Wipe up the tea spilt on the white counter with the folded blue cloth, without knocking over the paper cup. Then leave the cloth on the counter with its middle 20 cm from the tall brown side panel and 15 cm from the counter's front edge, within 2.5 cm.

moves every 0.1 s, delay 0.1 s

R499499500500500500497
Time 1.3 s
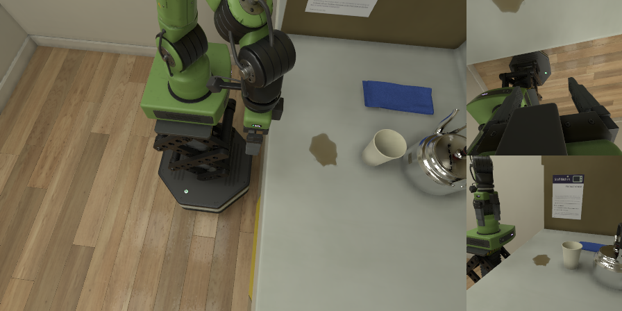C568 R514632319500600500488500401094e479546367

R510501505500500499500
R527504512500500497494
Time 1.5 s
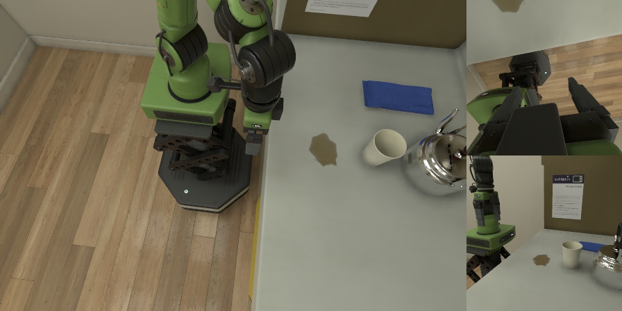C568 R516632320501600500488500401094e480546367

R539506518499500495500
R545507520499501494497
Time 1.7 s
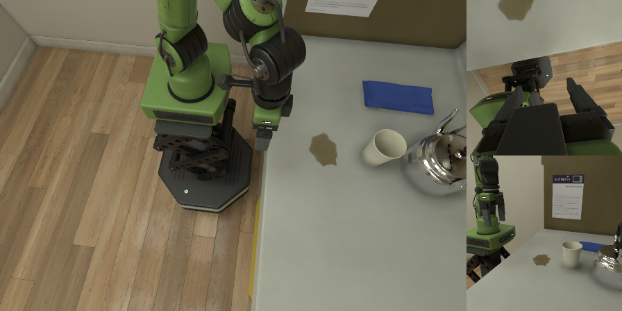C568 R524633324504600499488500401088e482546367

R547508522499501494500
R547508521499500494496
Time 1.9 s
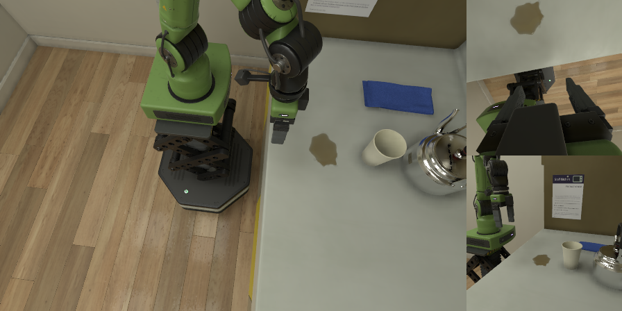C568 R532635327507600499487500401085e484547367

R547507521499500494500
R547507521499501493497
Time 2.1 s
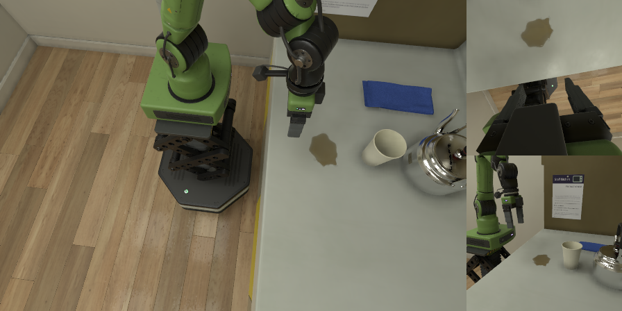C568 R545637333512599498487499401081e490548366

R547507522499501493500
R547507522499500494497
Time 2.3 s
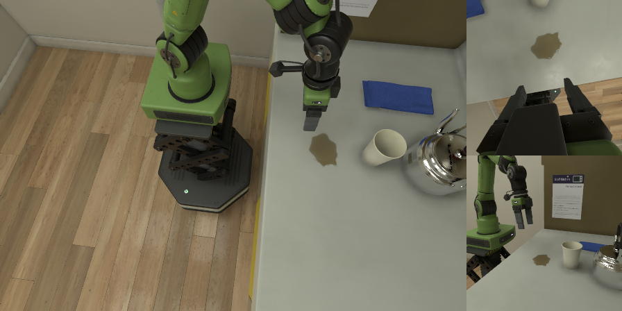C568 R555639338517599497486499401078e495550366

R547507521499500494500
R547507521499500493497
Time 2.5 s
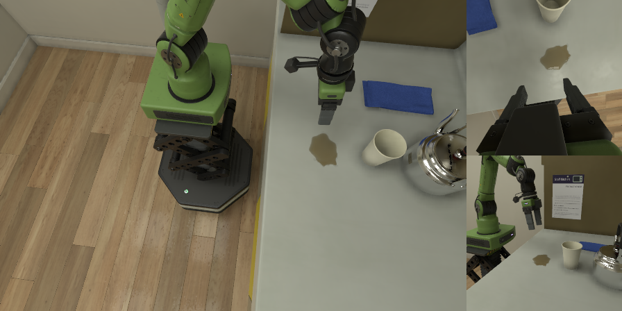C568 R566641343520598496486499401075e500552366

R547507521499500493500
R546507521499501494496
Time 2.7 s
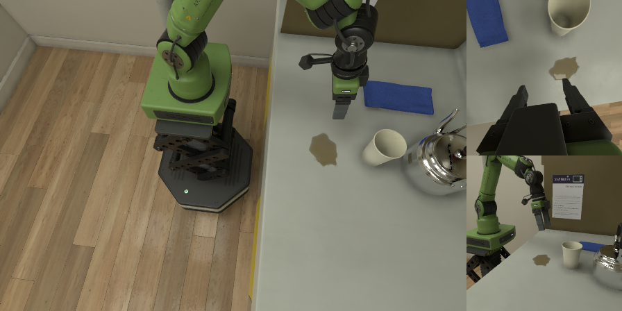C568 R576643348525597496486499401072e506555366

R547507520499501494500
R547507520499500493497
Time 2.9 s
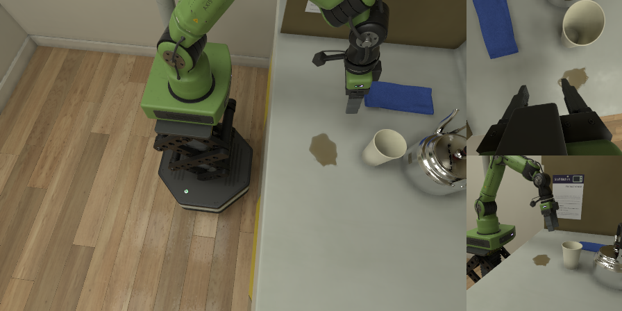C568 R586644352529596495485499401068e513559367

R547507521499500493500
R547507521499501494497
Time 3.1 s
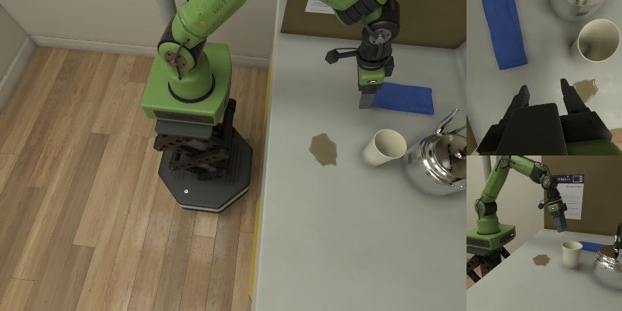C568 R597646357533594495485500401065e519563369

R546507520499501494500
R545508519499500494500
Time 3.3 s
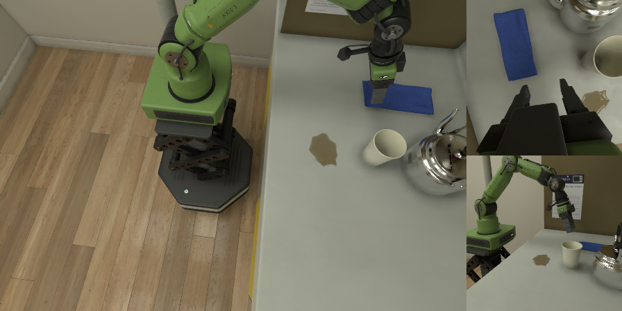C568 R607648362537593494484500401062e526569371

R544511518499500494500
R542515518499500495500
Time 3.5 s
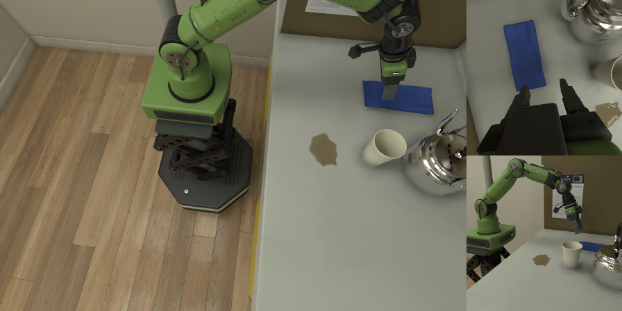C568 R617651367540591494485500401062e532575374

R538518516
R535521515499500498497
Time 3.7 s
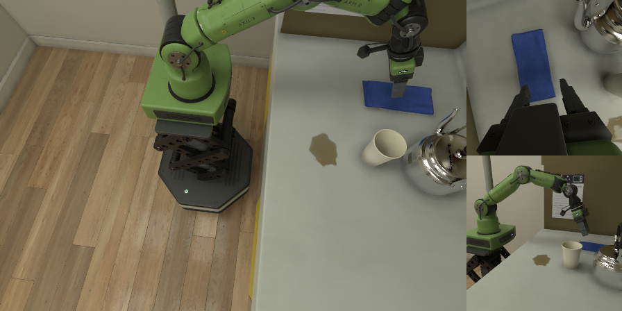C568 R626655371542591493485500401062e538584377

R530520512
R524518509500500498500
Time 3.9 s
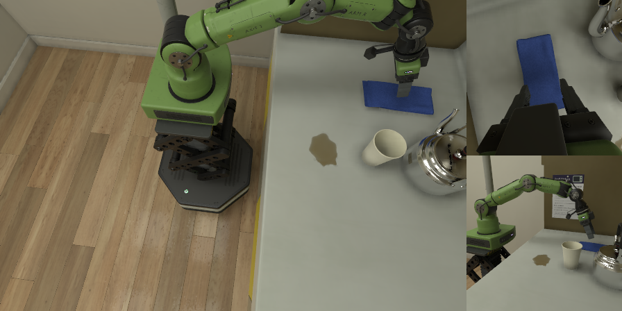C568 R631659374542590493484500401062e541590378

R514511505
R504504502
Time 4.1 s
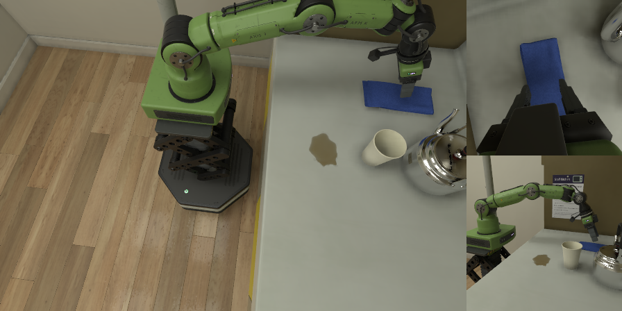C568 R636663375543590493484500401059e545600380

hold
hold
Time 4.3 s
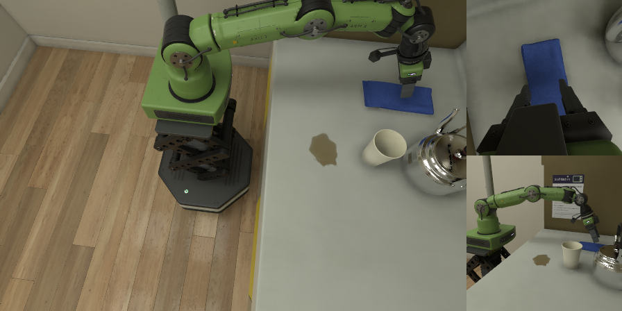C568 R636663376543590493484500401059e546603381

hold
hold
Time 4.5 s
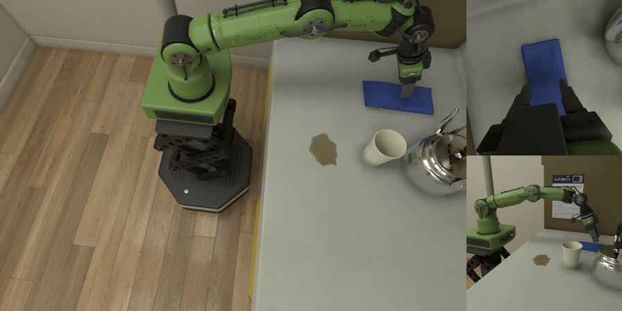C568 R636663376543590493484500401059e546603381

hold
hold
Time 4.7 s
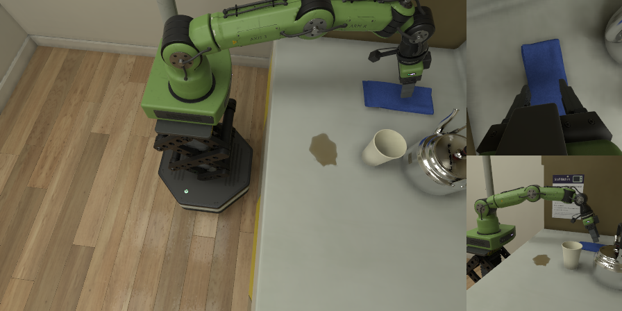C568 R636663376543590493484500401059e546603381

R498498498
R497497498
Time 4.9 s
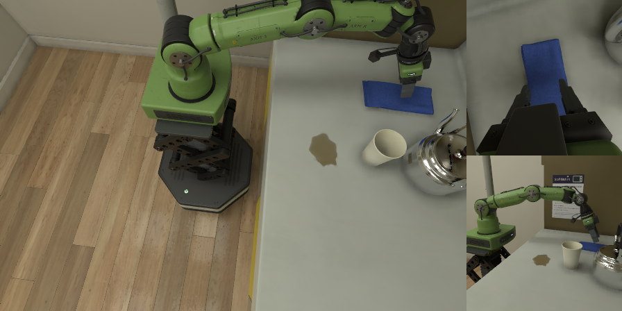C568 R636663376543590493484500401059e546603381

hold
hold
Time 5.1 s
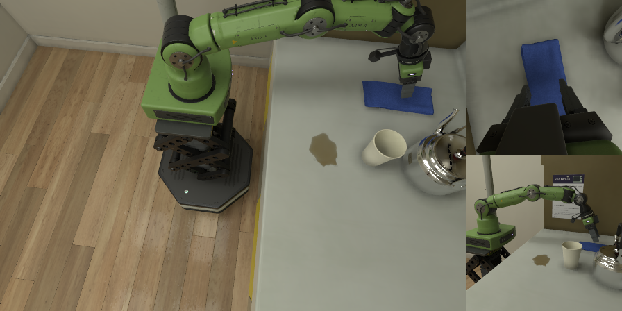C568 R636663375543590493484500401059e546602381

hold
R498509497
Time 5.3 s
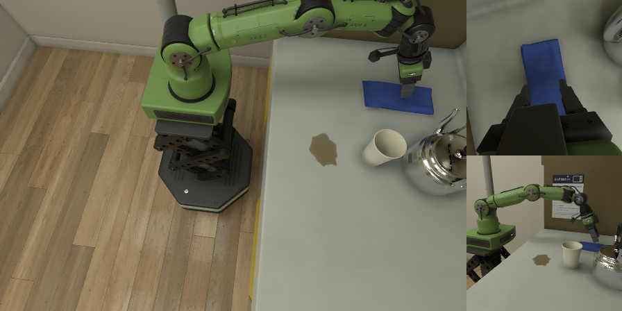C568 R636663375543590493484500401059e546602381

R498518496
R499520496
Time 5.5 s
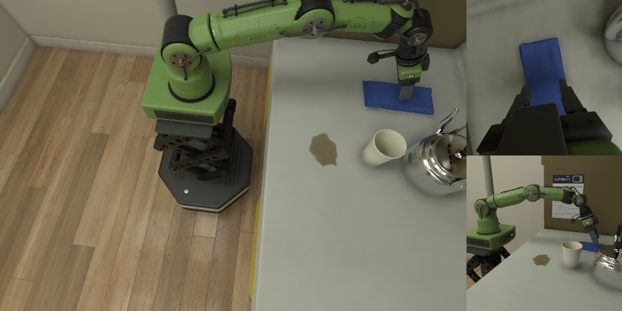C568 R636667375543590493484500401059e546603380

R499517498
R498515499
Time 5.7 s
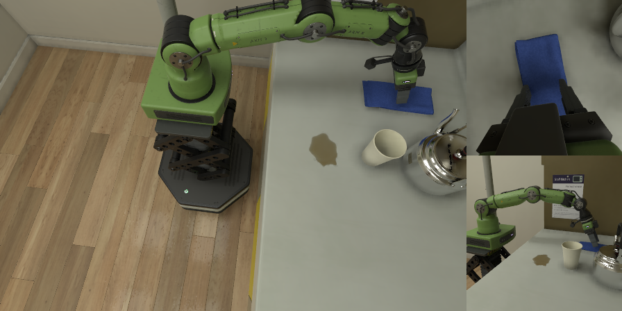C568 R636671374543590493484500401059e547605380

R498512499
R499506499
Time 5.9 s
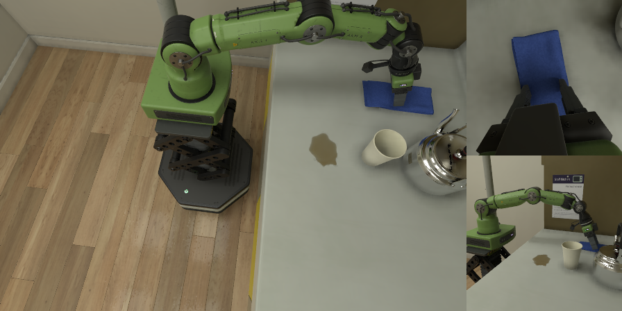C568 R636673374544590493484500401059e547606380

hold
hold
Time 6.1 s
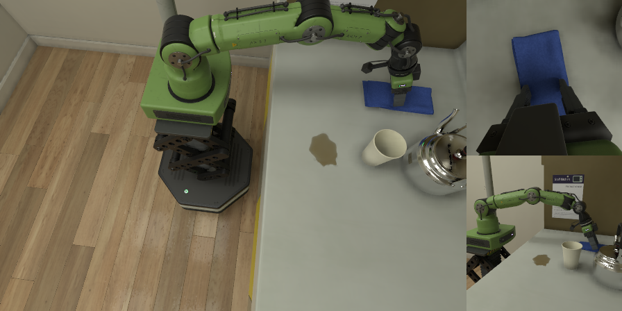C568 R636673374544590494484501401059e547607379

R498504499499500501490
R497503499499500501490
